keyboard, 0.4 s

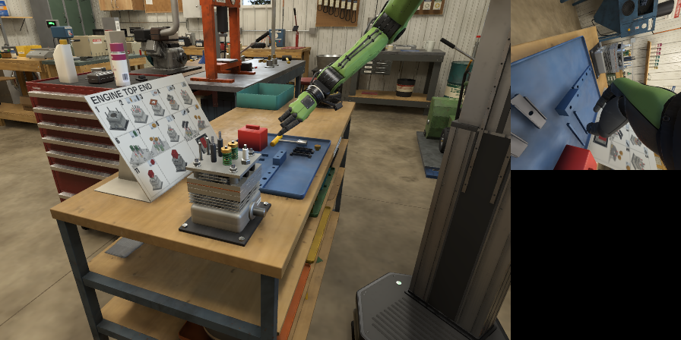R 88 318 1003, -64 73 23, -36 -2 -93, 14, tips 15 26 125, 16 68 125, 7 43 74, -10 40 66. Base. Camera 1240, 0 42 91, 100 1 0

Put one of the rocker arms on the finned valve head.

> d59 f36 w15 q2 l3
